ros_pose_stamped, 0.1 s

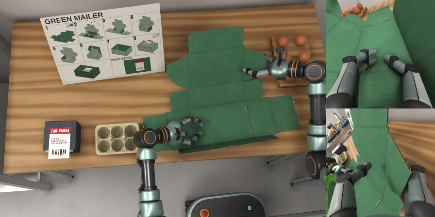R 655 -43 147, 38 79 -48, 68 -59 -43, 39, tips 0 -29 145, 12 27 147, -12 26 146. L 469 157 20, 15 -88 -44, -94 0 -33, 14, tips 0 15 145, 12 -15 147, -12 -16 147. Base. Camera 178 330 1322, 29 -3 -96, -12 -99 0
right_pose: {position: {x: 0.6553, y: -0.0433, z: 0.1473}, orientation: {x: -0.821, y: -0.257, z: -0.350, w: 0.371}}
right_gripper: {position: 0.0388}
right_thumb: {thumb_x: 0.0000, thumb_y: -0.0292, thumb_z: 0.1455}
right_index: {index_x: 0.0115, index_y: 0.0271, index_z: 0.1467}
right_middle: {middle_x: -0.0115, middle_y: 0.0263, middle_z: 0.1462}
left_pose: {position: {x: 0.4686, y: 0.1566, z: 0.0198}, orientation: {x: 0.535, y: -0.660, z: 0.460, w: 0.257}}
left_gripper: {position: 0.0139}
left_thumb: {thumb_x: 0.0000, thumb_y: 0.0153, thumb_z: 0.1445}
left_index: {index_x: 0.0115, index_y: -0.0154, index_z: 0.1468}
left_middle: {middle_x: -0.0115, middle_y: -0.0160, middle_z: 0.1472}
base: {forward: 0.0000, left: 0.0000, turn_left: 0.000}

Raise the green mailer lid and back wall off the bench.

right_pose: {position: {x: 0.6358, y: -0.0452, z: 0.1610}, orientation: {x: -0.790, y: -0.333, z: -0.375, w: 0.352}}
right_gripper: {position: 0.0365}
right_thumb: {thumb_x: 0.0000, thumb_y: -0.0288, thumb_z: 0.1454}
right_index: {index_x: 0.0115, index_y: 0.0252, index_z: 0.1464}
right_middle: {middle_x: -0.0115, middle_y: 0.0237, middle_z: 0.1454}
left_pose: {position: {x: 0.4682, y: 0.1560, z: 0.0109}, orientation: {x: 0.539, y: -0.662, z: 0.456, w: 0.253}}
left_gripper: {position: 0.0300}
left_thumb: {thumb_x: 0.0000, thumb_y: 0.0318, thumb_z: 0.1485}
left_index: {index_x: 0.0115, index_y: -0.0152, index_z: 0.1473}
left_middle: {middle_x: -0.0115, middle_y: -0.0160, middle_z: 0.1462}
base: {forward: -0.0001, left: -0.0001, turn_left: 0.000}
